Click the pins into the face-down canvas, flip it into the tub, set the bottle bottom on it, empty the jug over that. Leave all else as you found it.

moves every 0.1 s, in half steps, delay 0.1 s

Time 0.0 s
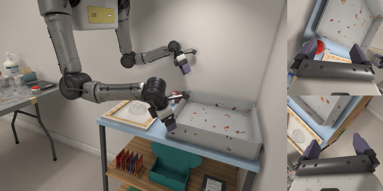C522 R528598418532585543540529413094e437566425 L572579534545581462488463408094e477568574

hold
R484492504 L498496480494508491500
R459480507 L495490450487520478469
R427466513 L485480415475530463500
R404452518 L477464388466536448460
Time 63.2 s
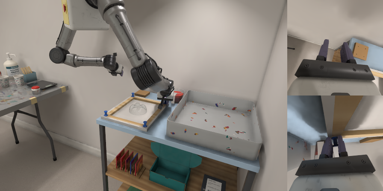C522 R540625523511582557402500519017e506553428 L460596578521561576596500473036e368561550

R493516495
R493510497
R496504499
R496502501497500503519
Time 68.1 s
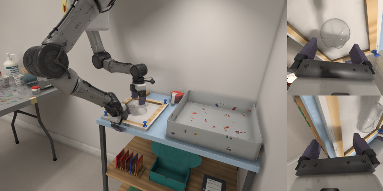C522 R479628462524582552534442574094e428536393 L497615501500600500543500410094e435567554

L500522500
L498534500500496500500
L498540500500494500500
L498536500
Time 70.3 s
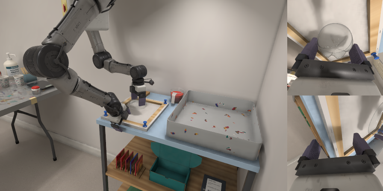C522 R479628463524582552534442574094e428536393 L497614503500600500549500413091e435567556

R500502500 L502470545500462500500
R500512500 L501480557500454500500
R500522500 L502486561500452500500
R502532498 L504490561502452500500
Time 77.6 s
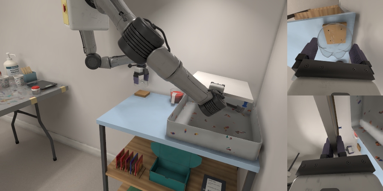C522 R582572439542507591488599497014e501517384 L500608571500600500568500574091e419571562

R511530512493500497500
R517550519489500498500
R521562520485500499500
R523564521483500498500
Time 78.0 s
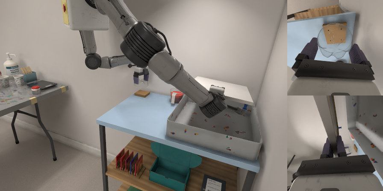C522 R585580441541515590488599489014e504523389 L500608571500600500568500574091e419571562

R521560522485498497500
R517554519489498498500
R511544514494500499500
R506536509496502501500
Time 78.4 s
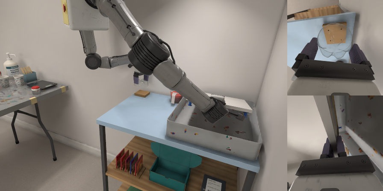C522 R589591445540525588489597478014e507528395 L500608571500600500568500574091e419571562

R504530507498500500500
R503522505500500500500
R503516503498500500510
hold
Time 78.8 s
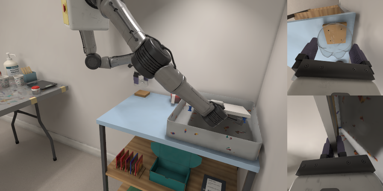C522 R590598447540529587488596474014e509532400 L500608571500600500568500574091e419571562

R500502500
hold
hold
hold
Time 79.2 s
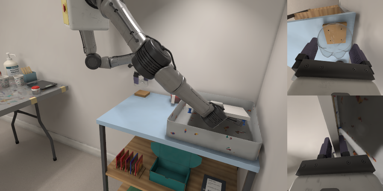C522 R590600447540529587488596473024e509533401 L500608571500600500568500574091e419571562

R502500500500500500511
hold
R500500498498500500517
R500504498494500501500
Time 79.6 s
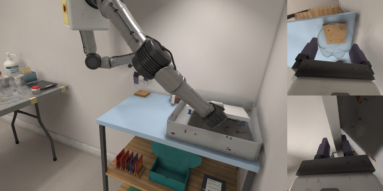C522 R590600447540529587488596473035e509533401 L500608571500600500568500574091e419571562

R500508498491500504523
R500510500487500507500
R500514500483500508521
R500516500481500508500
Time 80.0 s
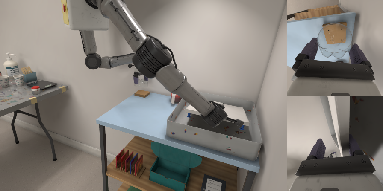C522 R590601447539536585485593468067e510531400 L500608571500600500568500574091e419571562

R500520498479500509513
R502520500479500509500
R500524502477500509505
R500526502479500509500
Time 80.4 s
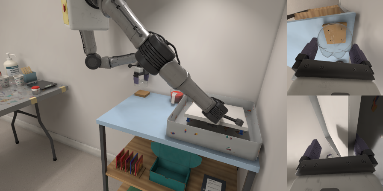C522 R590606447536552578478586453093e513528400 L500608571500600500568500574091e419571562

R500528500479500509500
R500532498481500508500
R500532498483500508500
R500532498485500507500
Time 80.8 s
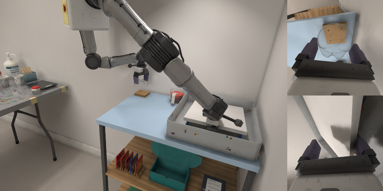C522 R590613447532564569473577441094e517527402 L500608571500600500568500574091e419571562

R500528500487500507500
R500526500489500505500
R500522500493500504500
R500518498495500503500
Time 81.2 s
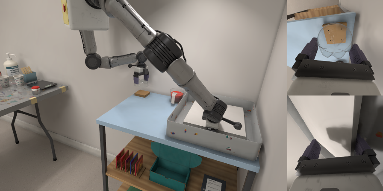C522 R590618446529571564470570436094e519528405 L500608571500600500568500574091e419571562

R500512498
R500506500498500500500
hold
hold
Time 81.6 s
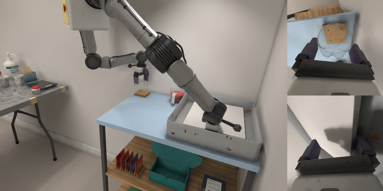C522 R589621446528573562469568434094e519529407 L500608571500600500568500574091e419571562

hold
hold
R496492493 L498500498500506500500
R493484485 L493498495500510500500
R489474478 L490496490500514500500
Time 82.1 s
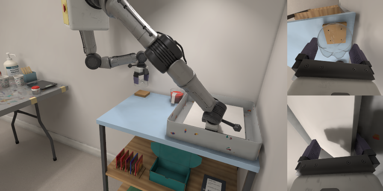C522 R589620446528573562469568434094e519529406 L500608571500600500569500573091e419571562

R485462481 L487494489500518500500
R479444488 L485494489500520500500
R471428500 L485494489500520500500
R467418508 L485494489498520500500
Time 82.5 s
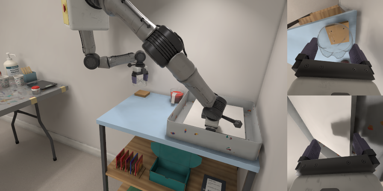C522 R586612442529573562469568434094e517521398 L497607569501600500577499564091e416571564

R463418510 L487494489498520500500
R455426510500506500500 L487494489500520500500
R441436511500512500500 L485494489500520500500
R422450516502520500500 L485494489500520500500
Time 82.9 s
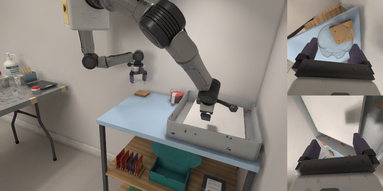C522 R576594444531573560467568434094e513500384 L494606566501600500587500550091e412571567

R408462521502526502500 L485494489500520502500
R396470522500530502500 L485494489500520502500
R398470521500530500500 L486494491500520500500
R414478518500526500500 L488496492500516500500
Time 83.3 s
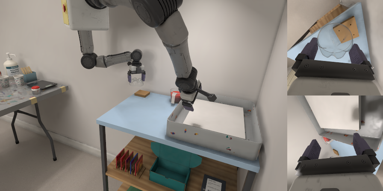C522 R560586448540573555457568441094e509490380 L491605564500600500592500538091e411571568

R438484514500520500500 L490498494500510500500
R469490507 L497498497500506500500
hold
L502500500
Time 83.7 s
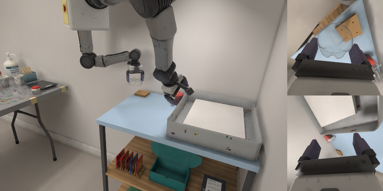C522 R545582450548573548449568448094e507486377 L489604563500600500595500530091e409571570

hold
B500500499
B498502494
B495507484
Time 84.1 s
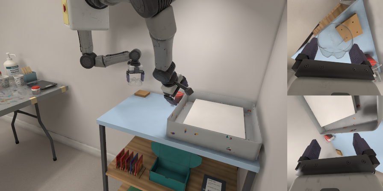C522 R545582450548573548449568448094e507486377 L489604563500600500596500530091e409571570

B491512471
B487516459
B483519449
B479522440
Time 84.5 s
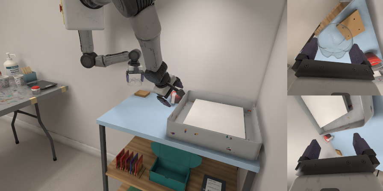C522 R536582443552573544445568452094e492486374 L488604560500600500597500522091e409571574

B475525432
B471526426
B468526422
B466525420
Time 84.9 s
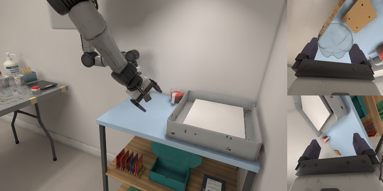C522 R503582426560573532436568465094e438486368 L483604551500600500600500500091e409571582

B465522420
B465519423
B466517427
B468513433
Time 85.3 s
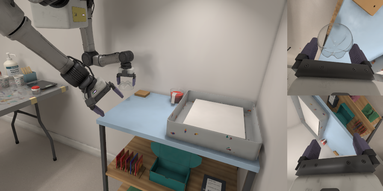C522 R469582415565573519430568479094e400486370 L474604540500600500598500480091e408571586

B471510440
B476507450
B481505460
B487503471
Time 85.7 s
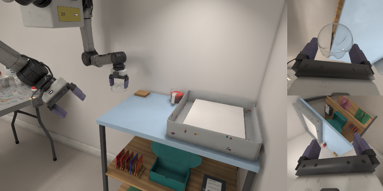C522 R433583408568573506427568493094e354486378 L463604530500600500592500461091e407571588

B492501483
B499500493
B509499492
B521497482
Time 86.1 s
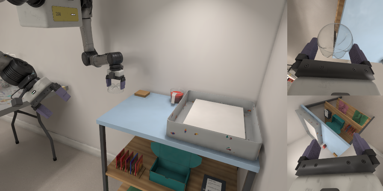C522 R425582407568573503427568496094e348486380 L460604527500600500590500457091e407571587

B533495470
B544494460
B553495452
B560496446
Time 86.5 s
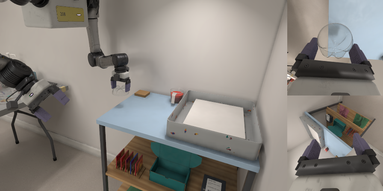C522 R427583398568573497427568502094e348486377 L471604516500600500587500450091e423571579

B564497443
B566500441
B565504442
B560506446
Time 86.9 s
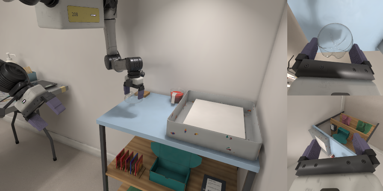C522 R430582380566573485429568516094e348486374 L496604487500600500576500435091e464571557

B554507451
B545507459
B534507468
B522506479
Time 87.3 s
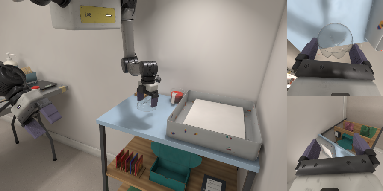C522 R432582370564573477431568524094e350486375 L511604468500600500567500426091e484571544

B510503490
hold
hold
hold
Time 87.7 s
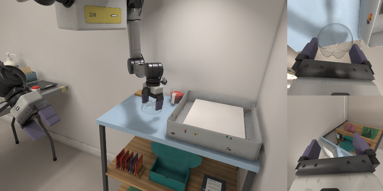C522 R432582368563573474432568527094e350486376 L515604463500600500564500423091e491571540

hold
hold
hold
L502486500
